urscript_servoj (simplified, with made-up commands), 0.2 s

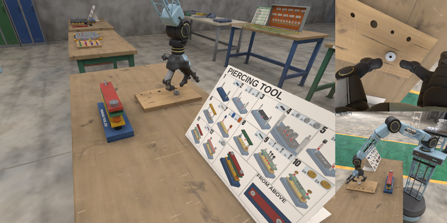R joints 30 67 -6 75 7 37 3, 729 -437 60, 1 -2 -100, 76 -65 2, 41, tips 0 -33 158, 30 125 157, 0 31 160, -30 125 157. Torso joints 736. Base. Camera -144 -483 471, 84 9 -54, 11 -99 1
servoj([0.5160, 1.1654, -0.0969, 1.3159, 0.1277, 0.6440, 0.0508])
rq_move(186)
set_thumb([0.000, -0.033, 0.158])
set_index([0.030, 0.125, 0.157])
set_middle([0.000, 0.031, 0.160])
set_ring([-0.030, 0.125, 0.157])
set_torso([0.736])
set_base([0.000, 0.000, 0.0000])

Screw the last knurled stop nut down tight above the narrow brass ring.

servoj([0.5162, 1.1699, -0.0965, 1.3184, 0.1313, 0.6297, 0.0545])
set_index([0.030, 0.124, 0.157])
set_middle([0.000, 0.032, 0.160])
set_base([0.000, 0.000, 0.0003])
